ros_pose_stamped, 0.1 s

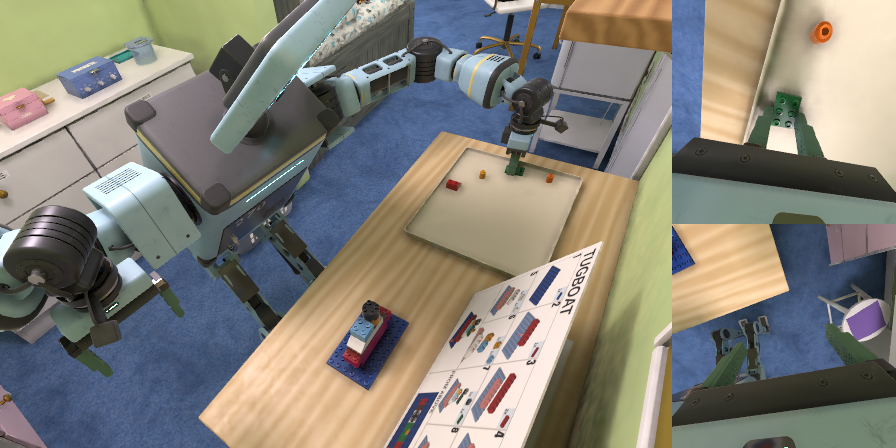R 301 -379 224, 0 0 -100, 0 -100 0, 110. L 494 558 20, 1 -1 -100, 23 -97 1, 31. Base. Camera 743 -357 718, -52 47 -71, 75 66 -11
right_pose: {position: {x: 0.3007, y: -0.3785, z: 0.2238}, orientation: {x: -1.000, y: 0.000, z: 0.000, w: 0.000}}
right_gripper: {position: 0.1100}
left_pose: {position: {x: 0.4937, y: 0.5579, z: 0.0198}, orientation: {x: 0.993, y: 0.116, z: 0.002, w: 0.005}}
left_gripper: {position: 0.0310}
base: {forward: 0.0000, left: 0.0000, turn_left: 0.000}

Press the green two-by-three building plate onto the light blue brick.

left_pose: {position: {x: 0.4936, y: 0.5580, z: 0.0208}, orientation: {x: 0.993, y: 0.116, z: 0.002, w: 0.005}}
left_gripper: {position: 0.0014}
base: {forward: -0.0002, left: 0.0001, turn_left: 0.000}
